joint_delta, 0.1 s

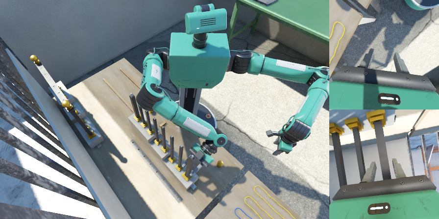R joints 111 -2 -123 89 -112 99 133, 668 -37 183, 61 -62 -50, 71 70 0, 44. L joints 103 72 -101 109 -86 90 111, 522 419 152, 0 0 -100, -96 28 0, 54. Torso joints 590. Base. Camera 939 -102 1121, -54 -7 -84, -7 100 -3

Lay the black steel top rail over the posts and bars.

R503495506503506507503500 B500500500
